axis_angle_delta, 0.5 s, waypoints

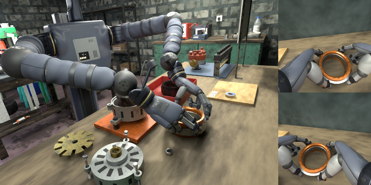R 691 32 36, -6 55 -83, 99 11 0, 96, tips 7 -8 123, 21 106 123, 4 100 125, -10 40 65, -21 39 59. L 673 97 36, 23 -50 -84, -91 -42 0, 96, tips 6 8 122, 21 -105 123, 5 -99 125, -10 -40 66, -22 -39 59. Camera 1002 -344 345, -75 55 -37, 62 78 -9

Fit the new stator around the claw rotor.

right position: -0.6 1.2 1.1; rotation: 0.28 -0.22 0.93 0.9; gripper: 7.9; thumb: 0.9 5.2 -0.3; index: 0.0 -3.2 0.3; middle: 0.1 -2.6 -0.2; ring: 0.0 0.0 -0.5; little: 0.1 0.0 -0.4
left position: 0.0 -1.1 1.1; rotation: -0.58 -0.41 -0.70 1.5; gripper: 7.4; thumb: 1.0 -5.4 -0.3; index: 0.1 3.3 0.3; middle: 0.1 2.6 -0.2; ring: 0.0 0.0 -0.6; little: 0.1 0.0 -0.5
